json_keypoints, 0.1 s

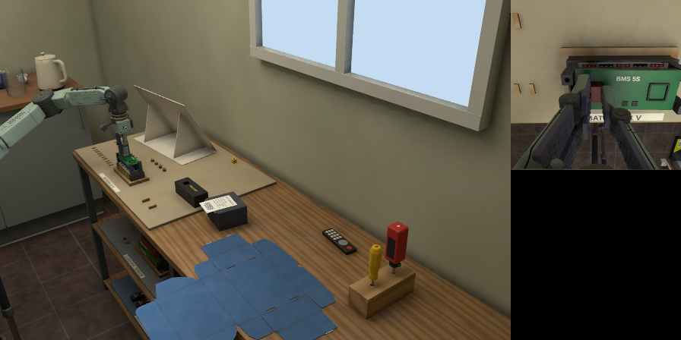R 672 -323 111, 0 0 -100, -30 -95 0, 11. Base. Camera -481 -1953 980, 69 56 -45, 62 -79 -3
{"arm": {"points": [672.7, -323.0, 230.9, 676.9, -308.3, 110.9, 667.6, -338.1, 111.0]}, "base": [0.0, 0.0, 0.000]}

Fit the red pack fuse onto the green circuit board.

{"arm": {"points": [672.7, -323.0, 225.4, 675.3, -313.5, 105.4, 669.2, -332.9, 105.5]}, "base": [0.0, -0.2, 0.000]}
